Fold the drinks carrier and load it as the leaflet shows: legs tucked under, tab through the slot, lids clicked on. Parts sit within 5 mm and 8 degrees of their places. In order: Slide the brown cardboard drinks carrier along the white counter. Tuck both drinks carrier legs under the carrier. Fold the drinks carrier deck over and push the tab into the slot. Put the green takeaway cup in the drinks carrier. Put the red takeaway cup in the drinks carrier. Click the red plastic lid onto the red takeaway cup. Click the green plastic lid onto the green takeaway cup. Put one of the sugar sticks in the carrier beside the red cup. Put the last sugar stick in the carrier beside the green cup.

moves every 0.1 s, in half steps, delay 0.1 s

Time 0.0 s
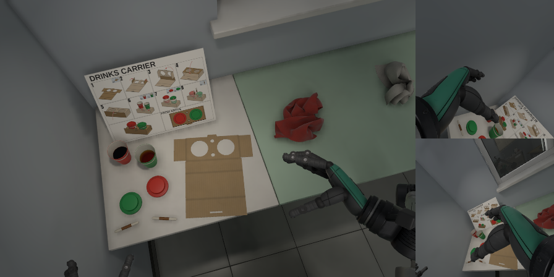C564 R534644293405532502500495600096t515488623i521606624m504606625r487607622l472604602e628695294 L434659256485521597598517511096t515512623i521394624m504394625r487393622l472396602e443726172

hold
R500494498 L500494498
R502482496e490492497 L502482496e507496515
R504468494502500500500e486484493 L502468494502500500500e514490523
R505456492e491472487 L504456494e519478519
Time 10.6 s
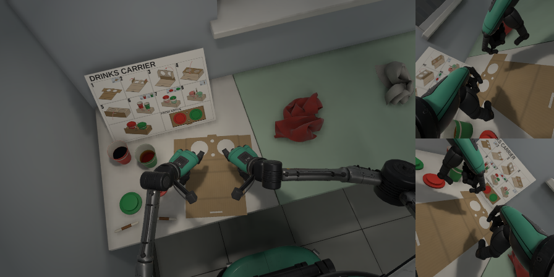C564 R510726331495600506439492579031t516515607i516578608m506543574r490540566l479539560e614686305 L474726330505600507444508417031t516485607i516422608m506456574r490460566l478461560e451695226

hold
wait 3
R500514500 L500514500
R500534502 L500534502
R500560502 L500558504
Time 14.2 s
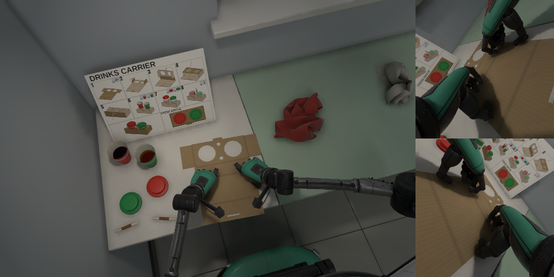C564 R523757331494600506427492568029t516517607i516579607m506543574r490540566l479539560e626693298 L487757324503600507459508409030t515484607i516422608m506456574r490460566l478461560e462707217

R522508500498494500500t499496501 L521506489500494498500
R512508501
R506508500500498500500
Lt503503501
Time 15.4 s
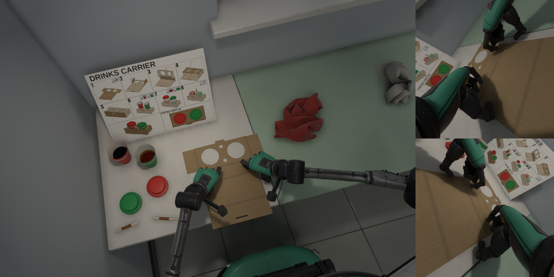C564 R529755336495600505418493557033t515513608i516579608m506543574r490540566l479539560e632688300 L488754326503600507455508411032t518486608i516422608m506456574r490460566l478461560e461706218

R515494571498468502500 L448496562500534500500
R515496573498466502500 L446496562500536500500
R517494577500468500500 L446496562500536500500
R515494573502468500500 L448496562500536500500
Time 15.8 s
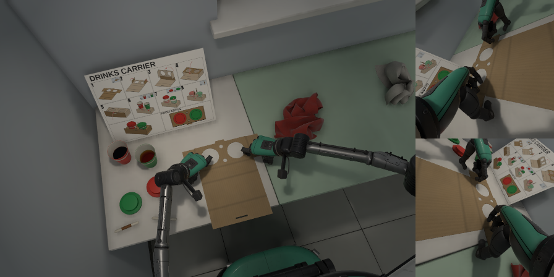C564 R532754352494600503407493537031t515515607i516579608m506543574r490540566l479539560e629679306 L476754339505600505434507425030t516484607i516422608m506456574r490460566l478461560e460702235

R512496563500472502500 L452496557500532500500
R510502551500476502500 L456498549500528500500
R509508539500480500500 L465506538500522502500
R506512528500486500500 L476514526500514502500
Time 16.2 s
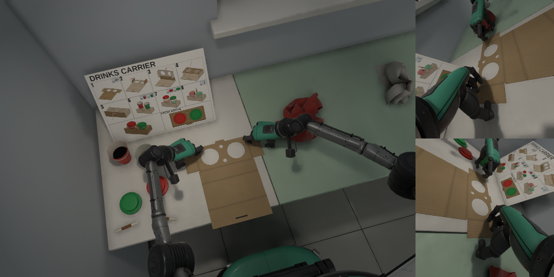C564 R534754365493600501402493518031t515515607i516579608m506543574r490540566l479539560e620680307 L467753350507600504419508442030t516484607i516422608m506456574r490460566l478461560e466692257

R505516516500490500500 L485520513500508502500
R504516506 L494518502e538438559
R502512502 L500512496e526458536
Le513480515
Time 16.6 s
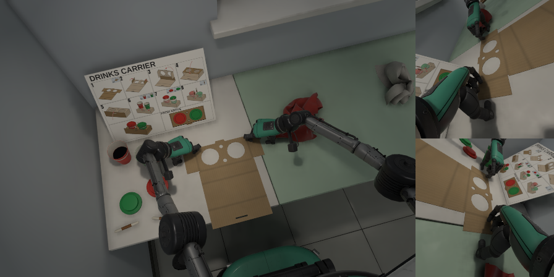C564 R535757368493600501401493512031t515515607i516579608m506543574r490540566l479539560e613682306 L465757353507600504416508446030t516484607i516422608m506456574r490460566l478461560e474678274

hold
hold
hold
hold
R498500498t501500500 L500500498
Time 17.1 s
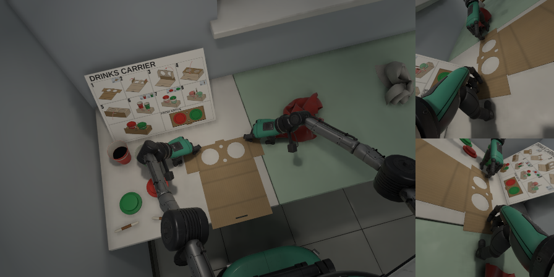C564 R535757368493600501401493513031t516515607i516579608m506543574r490540566l479539560e612682306 L465757353507600504416508446030t516484607i516422608m506456574r490460566l478461560e476675276

R492498499 L500502496
R486498499502498502500
hold
R496498500
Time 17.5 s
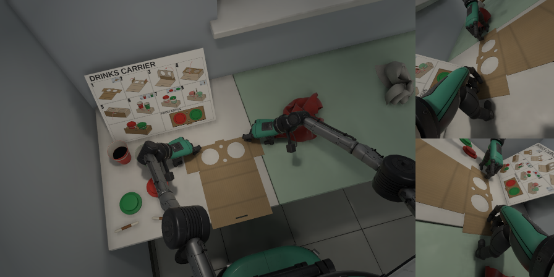C564 R534757368492600501401492512031t516515607i516579608m506543574r490540566l479539560e611683306 L465757352507600504416508446030t516484607i516422608m506456574r490460566l478461560e476674277

R500498500
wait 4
Lt499500500
hold
hold
L498500502500498500500
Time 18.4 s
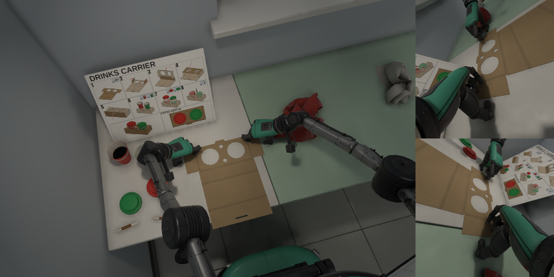C564 R533757368492600502401492512031t516515607i516579608m506543574r490540566l479539560e611683306 L465757352507600504416508446030t516484607i516422608m506456574r490460566l478461560e476674277

L496498504
L496498504
L496496502e487520483
L498496502502498498500e483526479
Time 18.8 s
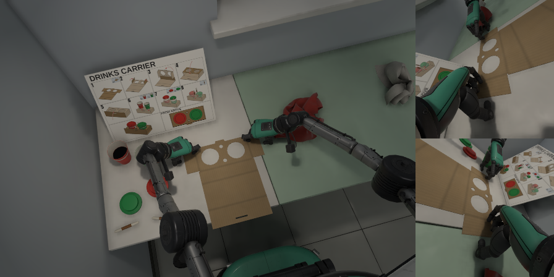C564 R533757368492600502401492512031t516515607i516579608m506543574r490540566l479539560e611683306 L464757353506600504417507445030t515484607i516422608m506456574r490460566l478461560e475676275

L500494500e480534469
L505490492
L507486486500500500500
L507490488
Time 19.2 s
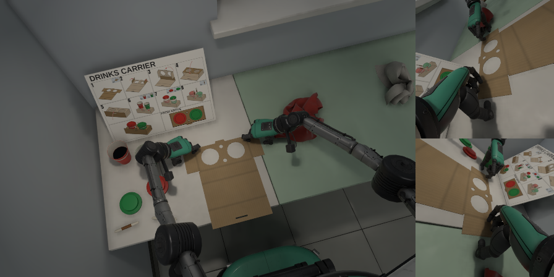C564 R533757368492600502401492512031t516515607i516579608m506543574r490540566l479539560e611683306 L464755352507600505417508445030t515484607i516422608m506456574r490460566l478461560e471684268

L502496494500500500500
hold
L500500500
R500498500
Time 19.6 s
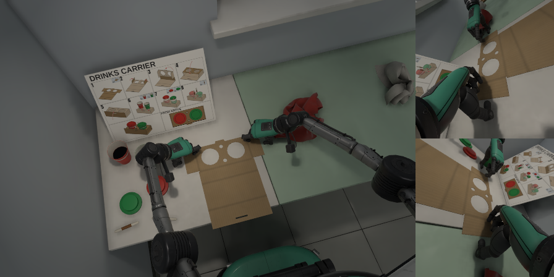C564 R533757368492600502401492512031t516515607i516579608m506543574r490540566l479539560e611683306 L465755351507600504417508445030t515484607i516422608m506456574r490460566l478461560e468687264

R500496500e506500504 L500496500e496508496
Re515506509 Le489524489
Re523516514 Le481536485
R500500500e525518514 L500502500e481540487
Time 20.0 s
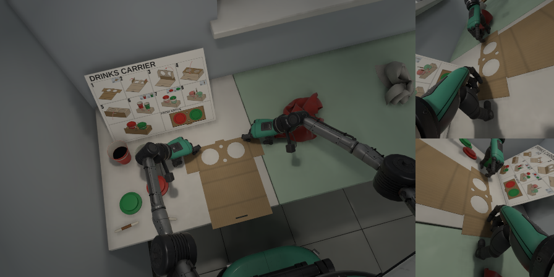C564 R533757368492600502401492512031t516515607i516579608m506543574r490540566l479539560e612683307 L465754351506600505417508445030t515484607i516422608m506456574r490460566l478461560e467689263

R500500500e519516511 Le485534489
Re512510507 L500500500
L500498500
hold
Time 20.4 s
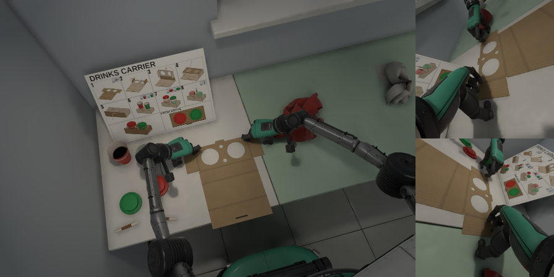C564 R533757368492600502401492512031t516515607i516579608m506543574r490540566l479539560e617686309 L465755351506600504417508445030t515484607i516422608m506456574r490460566l478461560e464696260

hold
hold
L500500500
L500504500
R500500500498500500500 L502512500
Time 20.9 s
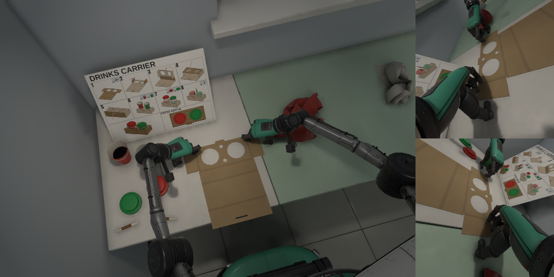C564 R533757368492600502401492512031t516515607i516579608m506543574r490540566l479539560e617686309 L465755351507600505417508445030t515484607i516422608m506456574r490460566l478461560e464696261

R500502498 L502516500
R498502498 L502512500
R498504498 L504504502
R498504500 L504504500
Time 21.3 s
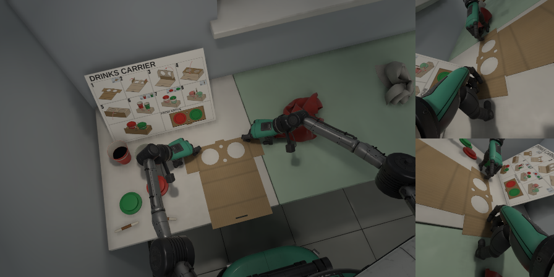C564 R533757367492600501401492512031t516515607i516579608m506543574r490540566l479539560e616686309 L465757351507600504417508445030t515484607i516422608m506456574r490460566l478461560e465696261

R498504500t499500500 L504504500t501500500
R496506500 L504506500
Lt501501500
hold
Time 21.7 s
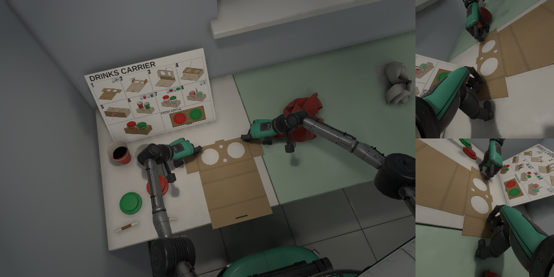C564 R532757367492600501401492512031t516515607i516579608m506543574r490540566l479539560e615687309 L466757352506600505417508445030t515484607i516422608m506456574r490460566l478461560e466696262

hold
R494506498500498500500 L506506500498502500500
R488506495 L512506501
R486506495 L514506501
R490506497 L510506501
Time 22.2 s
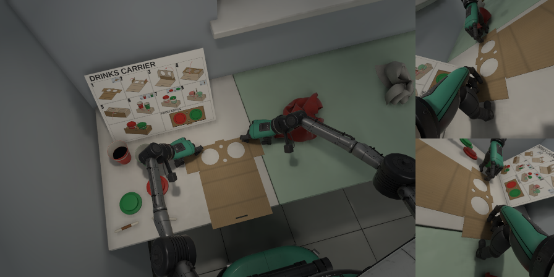C564 R531757367492600501401492511030t515516607i516579608m506543574r490540566l479539560e614687309 L467757352506600504417507445030t516484607i516422608m506456574r490460566l478461560e466696262

R490502497 L510502501t502500500
R490496497498502500500t502501500 L510498501500498498500
R490490497 L510492503500496498500
R490484497500504502500t503503499 L510486503500496498500t503498499
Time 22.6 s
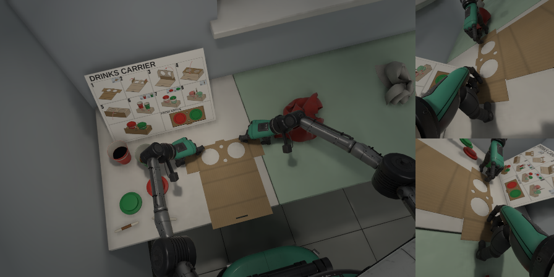C564 R531757367493600501401493512033t514514608i516579608m506543574r490540566l479539560e614686309 L468757352506600504417507445033t515487608i516422608m506456574r490460566l478461560e466697261

R488480497 L512482503500496498500t503497499
R486478495500504502500 L514480501500496498500t503496498
R482478495500504502500t503504498 L516480503500494498500t503495498
R480480495500506502500t503505498 L518482505500494498500
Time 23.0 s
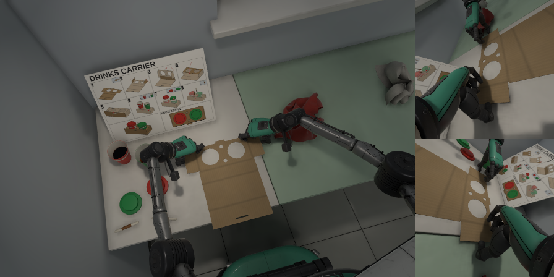C564 R530754367493600501401493514033t515513608i516579608m506543574r490540566l479539560e615685310 L468754352506600504418507443034t515488608i516422608m506456574r490460566l478461560e465697260

R476482492500506502500t503505497 L522486506500494498500t503494498
R474486492498506502500t503505497 L526488506t503494498
R472492492498506500500t503505498 L528492508500494498500
R472498494500506500500 L528498508t502496498
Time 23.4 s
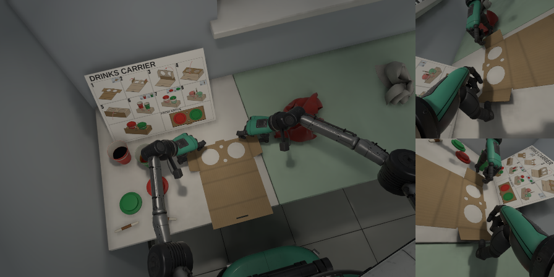C564 R528748367492600501402492518030t516516607i516579608m506543574r490540566l479539560e616683311 L471748353506600505420507440031t516485607i516422608m506456574r490460566l478461560e464698258

R472502496t502501499 L526504508498494498500t501498499
R474504496500504502500t501498500 L524506508498494498500
R476508496500506500500t500497501 L524508508500494498500t500502501
R476510496500508500500t500496501 L524512508500492500500t499503501
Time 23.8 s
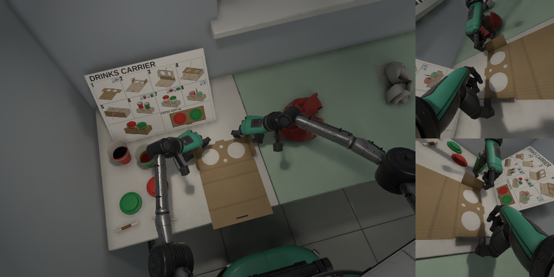C564 R523746366492600501403492521026t518520605i516579608m506543574r490540566l479539560e614681311 L476746354506600504423507437026t518480605i516422608m506456574r490460566l478461560e464699258

R476514498500518500500t499495501e490492503 L521514510500482500500t498504501
R478518500500528500500t499495501 L519518509500474498500t498504501
R476512500500520502500 L519512509502480498500
R480516495t499498500 L520516505t499502500
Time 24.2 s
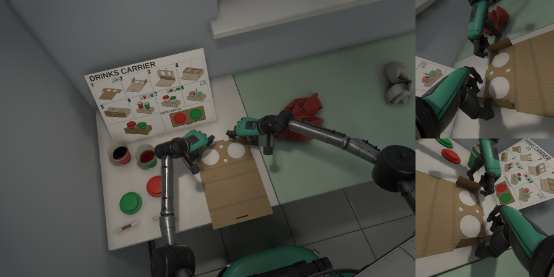C564 R518748366493600502406493533030t517516607i516579607m506543574r490540566l479539560e611680312 L480748356506600505431507428029t517483607i516422608m506456574r490460566l478461560e465702256

R488524495 L514524501
R496530498t499499500 L506530500
R504528502 L498530500
R508526503 L494526498
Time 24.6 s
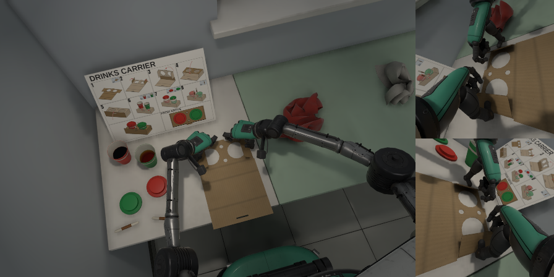C564 R515753365493600502407493536032t516514607i516579607m506543574r490540566l479539560e608682311 L483753357506600506434508426031t516485607i516422608m506456574r490460566l478461560e467703256

R508524501 L492522497t500501500
R504520500 L494520498
R504514500
R502514500t499500500
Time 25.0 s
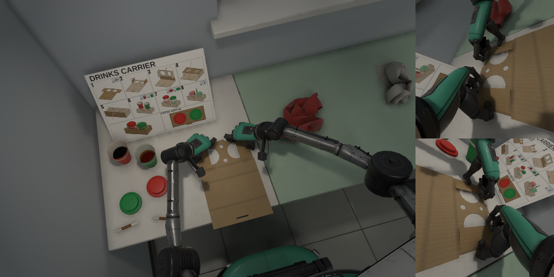C564 R516756365492600502407492536031t516515607i516579608m506543574r490540566l479539560e607684310 L482756357506600506434508426030t516484607i516422608m506456574r490460566l478461560e468704256

Rt500499500 L498514500
hold
R502514502500500500500
hold
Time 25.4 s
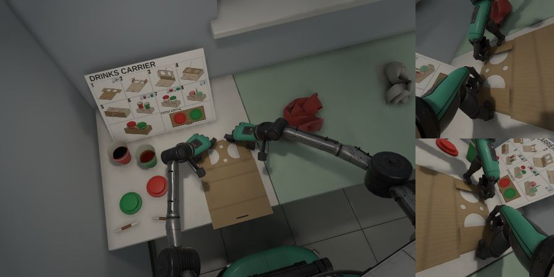C564 R516757365493600502407492536030t515516607i516579608m506543574r490540566l479539560e607684310 L482757357505600506434508426030t515484607i516422608m506456574r490460566l478461560e468704256

Rt500499500
Rt500499500
Lt501503501
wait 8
Lt501504500
hold
hold
Lt500504500
hold
hold
Rt500498501
hold
Rt499498501
hold
hold
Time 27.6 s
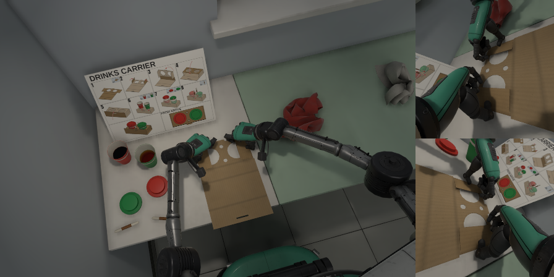C564 R516756365493600503407492536031t516515607i516579608m506543574r490540566l479539560e607684310 L482756357505600506434508426030t516484607i516422608m506456574r490460566l478461560e468704256

hold
R500512500 L496512500
R498500500t499499500 L500502500
R496488500 L502488500t501504500
R496474500 L502476500
R496464498 L502464500t501501499
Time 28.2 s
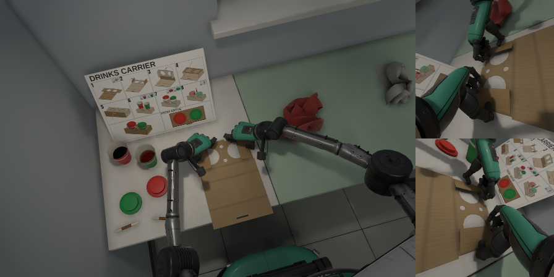C564 R516755365493600502407493536032t515514607i516579607m506543574r490540566l479539560e607684310 L482755357505600505434508426033t516487608i516422608m506456574r490460566l478461560e468704256

R502460498t501501500e513476511 L500460498t500499499
R506458500 L496458498t500497499
R508458503 L492458497
R510460503 L488460499
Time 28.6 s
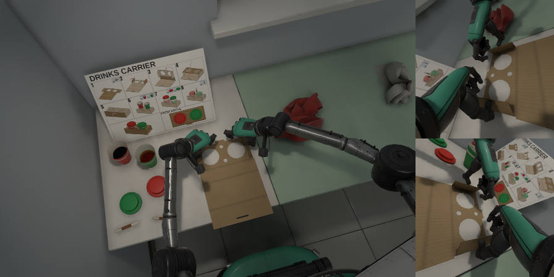C564 R516747365493600503407492536031t516515607i516579608m506543574r490540566l479539560e610679312 L482747357505600506434508426031t517485607i516422608m506456574r490460566l478461560e466703255

R508474501 L492476499
Lt499500500
R500500500
hold
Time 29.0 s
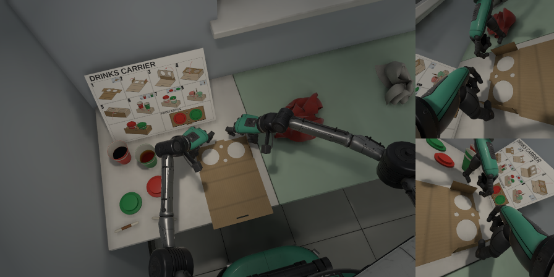C564 R517742365493600502407492536031t516515607i516579608m506543574r490540566l479539560e613677313 L480742357506600506434508426030t516484607i516422608m506456574r490460566l478461560e464701255

hold
hold
R496498502498504496500 L507496480502494498500
R492496505497510492500 L513492459506486494500
R487494509495516488500 L519490433513478493500e465532401
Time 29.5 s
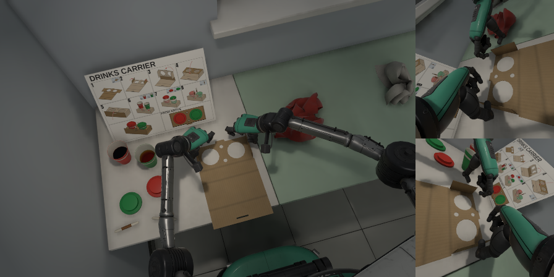C564 R517742366494600502407493537031t516515607i516579607m506543574r490540566l479539560e612677313 L481742356506600506435509425030t516484607i516422608m506456574r490460566l478461560e463702253

R483496509493518485500 L524488413517474489500
R483498509495522486500 L531488402517472487500
R483502507495524488500 L533490400519470487500
R484508505497528492500 L539500396521466489500
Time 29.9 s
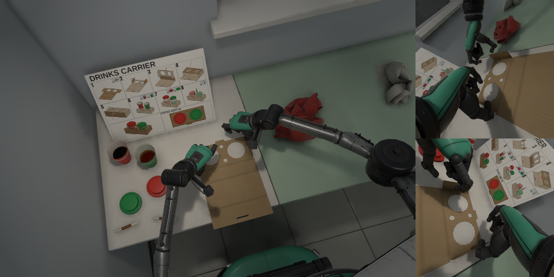C564 R514742368503600497413504549031t516515607i516579607m506543574r490540566l479539560e604674314 L486740339510598519450521416030t516484607i516422608m506456574r490460566l478461560e457708229

R482514501498530496500 L544510391523464492500e539522346
R482518497500530498500 L546518387523464492500e584530337
R484520495500528498500 L546522387524462494500
R488524497500524500500 L544524387524460496500
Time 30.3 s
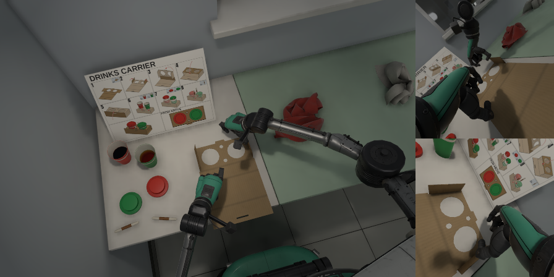C564 R511744368506600494425508566031t516515607i516579608m506543574r490540566l479539560e597673313 L495741318510593537473538411030t516484607i516422608m506456574r490460566l478461560e464713197

R490526497500520500500 L540528391522460496500
R492526497500514500500e480504493 L532538408518466497500
R494526498500508500500 L525548432514476499500
R498526502 L515558463
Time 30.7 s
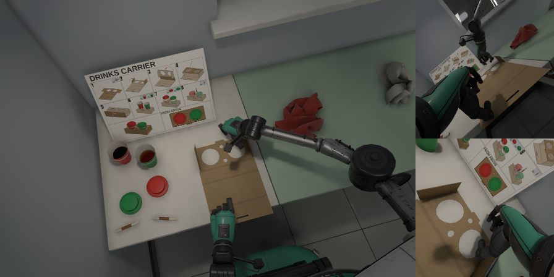C564 R508749367505600493436509576031t516515607i516579608m506543574r490540566l479539560e592675311 L504747296501585553498553415030t516484607i516422608m506456574r490460566l478461560e499709167

R500528500 L505556488502496500500
R498522500 L500542502
R500516500 L500524504
R502506500502502500500 L500510502
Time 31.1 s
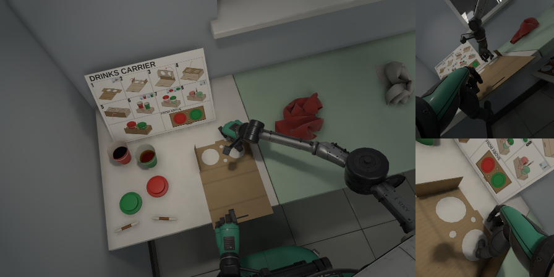C564 R508755367505600493437509577031t516515607i516579608m506543574r490540566l479539560e590677309 L505757292498583556503556417030t516484607i516422608m506456574r490460566l478461560e507707164

hold
R500500500
hold
hold
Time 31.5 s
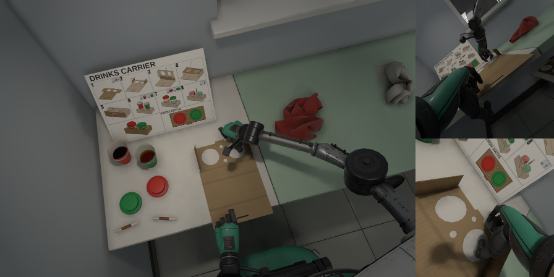C564 R508756367505600493438508578031t516515607i516579608m506543574r490540566l479539560e590678309 L505759292498583556503556417030t516484607i516422608m506456574r490460566l478461560e507707165

L502500500
R498504498 L501510508
R498508498 L501520514
R498510498498498498500 L499522512
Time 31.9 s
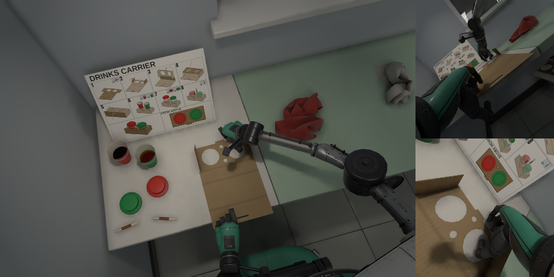C564 R508756367505600493438508578031t516515607i516579608m506543574r490540566l479539560e589678309 L506760293498583556503556417030t516484607i516422608m506456574r490460566l478461560e507708165

R500506498 L500516506
R500504496500500500500 L500512502
hold
R500506498 L500508500m500501501
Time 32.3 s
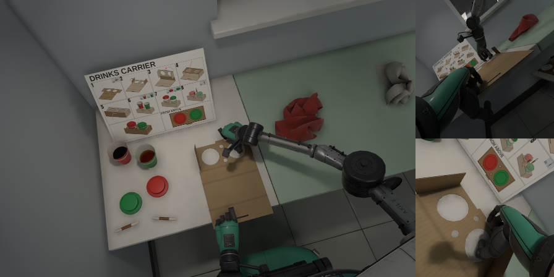C564 R508757366506600493437509577031t516515607i516579607m506543574r490540566l479539560e588678308 L505762294498582557503557418031t516484607i516422607m506456573r490460566l478461560e507710167

R500506498
Ri500500501 Li499500501m500501502
hold
Ri500500502 Lm500501502
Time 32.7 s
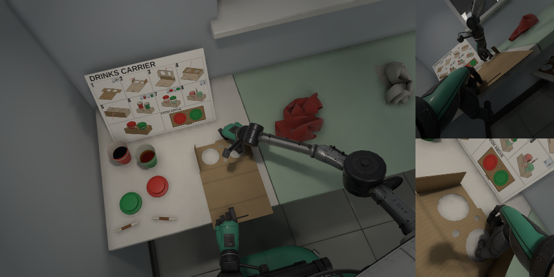C564 R508757366505600493437508577031t516515607i516578607m506543574r490540566l479539560e589679309 L505762294498583556503556417030t516484607i516422607m506456573r490460566l478461560e507710167

hold
hold
R502506494
R505504490498500498500
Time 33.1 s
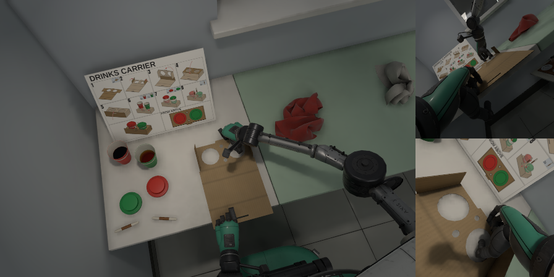C564 R508757366505600494437508577031t516515607i516578607m506543574r490540566l479539560e589678309 L505762294498583556503556417030t516484607i516422607m506457574r490460566l478461560e507710167

R505504488 L500510500
R505504490 Li499499501
R503500492i500499501
R502494494i500498501 Li499499502
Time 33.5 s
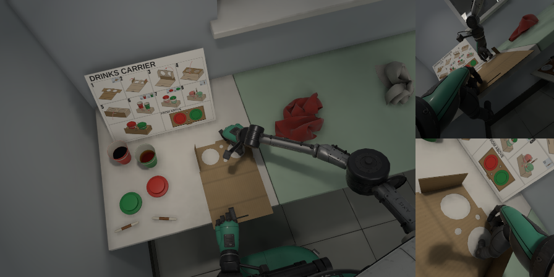C564 R509757365505600493437509578032t516515607i516580608m506543574r490540566l479539560e591678310 L505762294498583556503557418030t516484607i516421607m506457574r490460566l478461560e507710167

R500488496
R500484496i501496499
R500478496i501495499 Li500500501
R500476494i501494498
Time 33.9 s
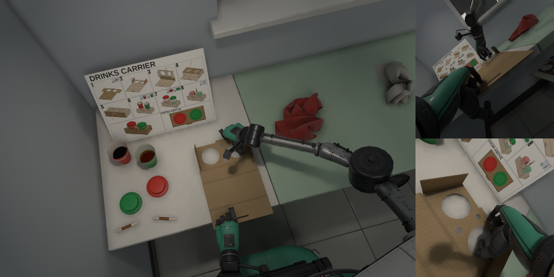C564 R509754364506600493438509578033t516515607i515582609m506543574r490540566l479539560e593677310 L505762294498582557503557418031t516484607i516421608m506457574r490460566l478461560e507710167

R501472492i501494498
R501470490i501493498 Li500501501
R501468484i502492498
R501466480i502492498
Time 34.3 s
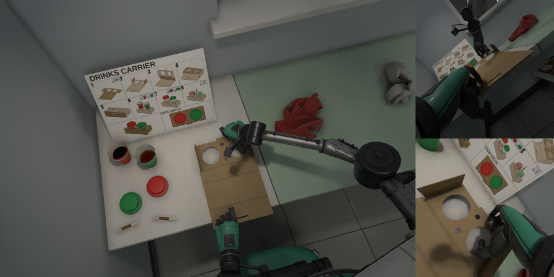C564 R510748363506600493438509578032t516515607i515581608m506543574r490540566l479539560e595674312 L505762294498582557503557418030t516484607i516421608m506457574r490460566l478461560e507710167

R502466476e521474510
R502468472i501492498 Lm501499502
R504472468i501492498
R504476466 Li500501500
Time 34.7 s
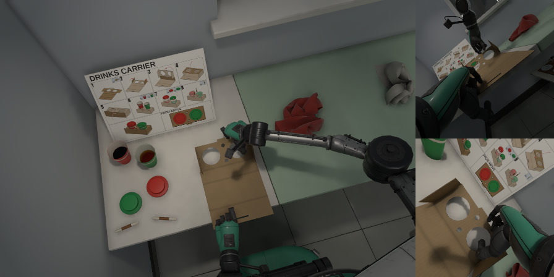C564 R510741359506600493438509578030t516515607i516577607m506543574r490540566l479539560e600669314 L506762294498582557503557418031t516484607i516421608m507457574r490460566l478461560e507710167

R506478466
R506482464
R509486463i500499501
R509488461i500500501 Lm499500503
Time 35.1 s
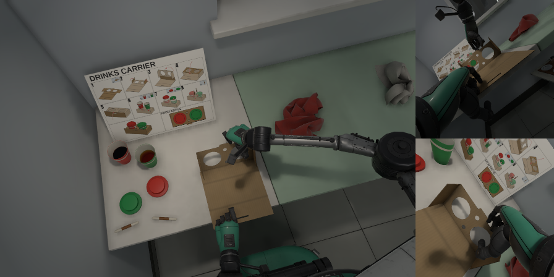C564 R512736352506600493438509578028t516515607i517574605m506543574r490540566l479539560e605666315 L506762294498583556503556418031t516484607i516421608m507456574r490460566l478461560e507710167

R509492461i500501502 Li500502500
R509496461i500502502e518488501
R509498461
R509494463i499502501
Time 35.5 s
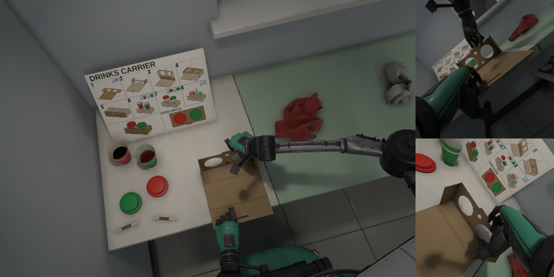C564 R514734344506600493437509577029t516515607i517576608m506543574r490540566l479539560e609664316 L506762294498583556503556417031t516484607i516421608m506456574r490460566l478461560e507710167

R508492465i499502500
R508488465 Li500503500
R509490463i500501500 Lm499500503
R509494463
